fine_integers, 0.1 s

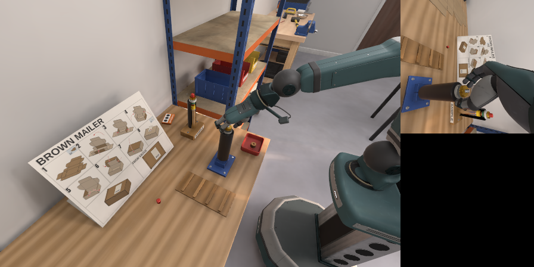R 595 102 1005, 27 -31 -91, 77 64 1, 41, tips 15 19 125, 23 75 126, 6 74 125. Base. Camera 526 598 1440, 24 -68 -70, -93 -36 3
59523,10202,100501,11661,24866,-2384,4077,1519,1882,12490,2349,7473,12573,622,7445,12497,0,0,0

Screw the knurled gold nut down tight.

59574,10287,100514,11085,24803,-2525,4105,1532,1854,12491,2343,7458,12573,620,7462,12493,-4,0,-4
